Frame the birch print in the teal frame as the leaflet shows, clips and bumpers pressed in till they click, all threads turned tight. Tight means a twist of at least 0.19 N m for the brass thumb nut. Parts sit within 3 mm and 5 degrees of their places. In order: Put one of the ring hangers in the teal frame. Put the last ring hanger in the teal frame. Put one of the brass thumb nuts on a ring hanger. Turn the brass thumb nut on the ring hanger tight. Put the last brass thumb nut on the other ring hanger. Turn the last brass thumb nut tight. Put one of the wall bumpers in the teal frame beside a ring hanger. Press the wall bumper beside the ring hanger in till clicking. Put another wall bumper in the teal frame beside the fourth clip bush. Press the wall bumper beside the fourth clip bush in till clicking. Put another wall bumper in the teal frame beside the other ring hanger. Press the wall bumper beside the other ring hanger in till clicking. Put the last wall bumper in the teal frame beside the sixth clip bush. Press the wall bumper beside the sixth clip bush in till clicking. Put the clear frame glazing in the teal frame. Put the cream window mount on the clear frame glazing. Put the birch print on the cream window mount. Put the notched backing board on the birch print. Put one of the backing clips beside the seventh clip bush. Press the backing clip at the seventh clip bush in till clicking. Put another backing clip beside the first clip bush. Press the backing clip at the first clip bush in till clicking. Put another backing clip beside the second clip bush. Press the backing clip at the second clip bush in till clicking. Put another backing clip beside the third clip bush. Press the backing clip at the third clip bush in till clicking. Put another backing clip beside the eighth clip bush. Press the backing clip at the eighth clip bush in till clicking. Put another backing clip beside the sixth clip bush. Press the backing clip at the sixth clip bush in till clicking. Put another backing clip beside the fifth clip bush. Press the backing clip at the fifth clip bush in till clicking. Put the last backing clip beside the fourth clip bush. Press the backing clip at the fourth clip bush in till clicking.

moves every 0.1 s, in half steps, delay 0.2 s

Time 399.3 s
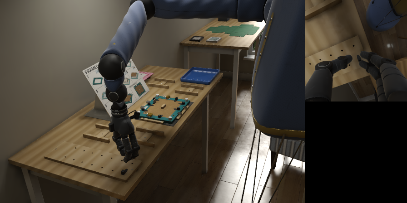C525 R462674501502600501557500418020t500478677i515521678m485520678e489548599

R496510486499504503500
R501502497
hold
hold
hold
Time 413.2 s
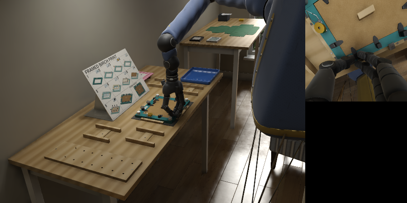C525 R516682604500600499585500553000t500486676i515512678m485506676e572546681

hold
R502500496503500501500
hold
R501498497500500500500
hold
R502498499
hold
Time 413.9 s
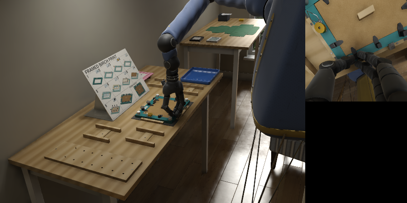C525 R516682604500600500585500553000t500486676i515512678m485506676e572546681

hold
R501498497500494500500
R502498499500488500500
hold
hold
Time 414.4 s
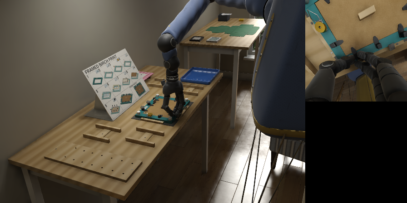C525 R516682604500600500583500556000t500486676i515512678m485506676e572546681

R501498497500498500500t500498499i500499500
Ri500499500
Rt500498499i500499500
Rt500497499
Rt500497500
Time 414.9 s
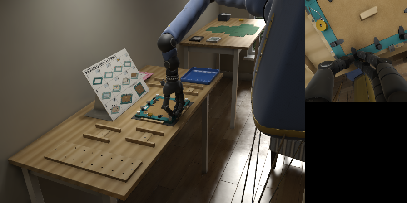C525 R516682605500600500581500558003t500484676i515512678m485506676e572546681

Rt500496501
Rt500498501i500499500
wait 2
R501490497t500498501i500509500m500515502
R501480497t500499500i500510499
R502476499t500499500m500512501
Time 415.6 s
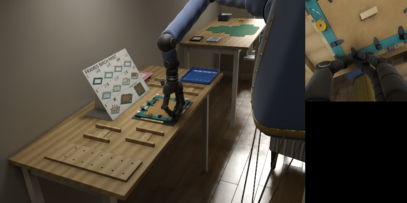C525 R516682605500600500581500558007t500480676i515513678m485506676e572546681

R506478501504500495500i500502500
R514484510509500485500
R516490518515500479500
R511494514512500485500
hold
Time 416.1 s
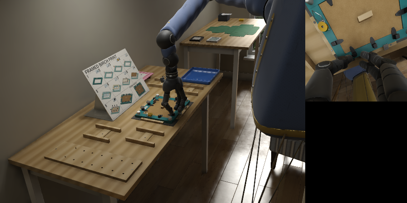C525 R517677606505600503581494558019t500479677i515521678m485520678e570543680

hold
hold
R491500482492500513500t500499500m500501500
R482502469484498523500e561514525
R489502479489498517500
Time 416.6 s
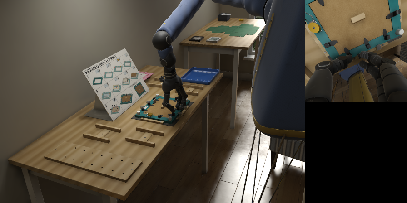C525 R519677608511599507580486558019t500479677i515520678m485520678e565542678

R496502491495500508500i500501500
R500510496
R501516497
R503516498
R503512498
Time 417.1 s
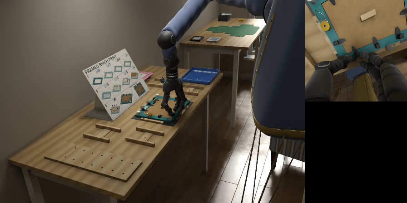C525 R516679604500600500581500559021t500478677i515521678m485521678e572544681

R501506497
hold
hold
Rt500504500i500495500m500495500
hold
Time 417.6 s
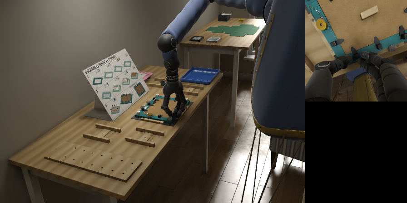C525 R516682604500600500581500559021t500478676i515521678m485521678e572546681

Rt500505500i500495500m500495500
Rt500505500i500495500m500495500
Ri500495500m500495500
Rt500505500i500495500m500495500
Rt500505500i500499500m500495500
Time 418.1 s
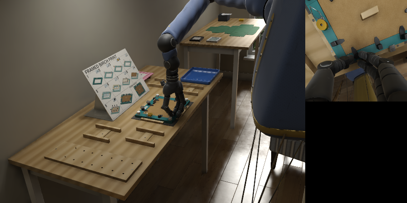C525 R516682604500600500581500559009t500484676i515515678m485514678e572546681

Rt500499500m500495500
Rt500501499i500497499m500499499
Rt500502499i500496499m500500499
R502498499500504500500t500503499m500500499
R501498497500510500500
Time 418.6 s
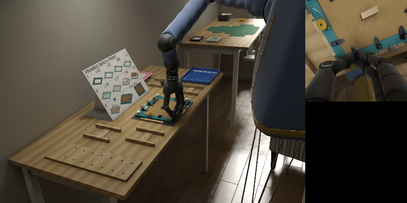C525 R516682604500600500581500559003t500486676i515514678m485509678e572546681

R501498497500510500500t500503499
hold
hold
Rt500498500i500499500
Ri500499500
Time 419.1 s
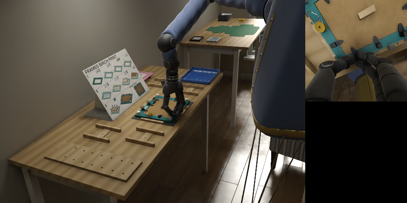C525 R516682604500600500584500554003t500486676i515514678m485509677e572546681

Ri500499500
Rt500498500i500501500
Ri500501500
Rt500498500i500501500
hold
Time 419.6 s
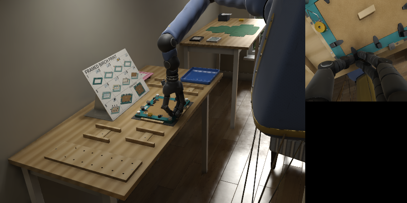C525 R516682604500600500584500554005t500484676i515514678m485509677e572546681

Rt500498500
hold
Rt500498500
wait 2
R501490497t500498500i500507500m500511501
R501480497i500508500
R502476499502500499500i500506500
R506476501504500495500i500502500
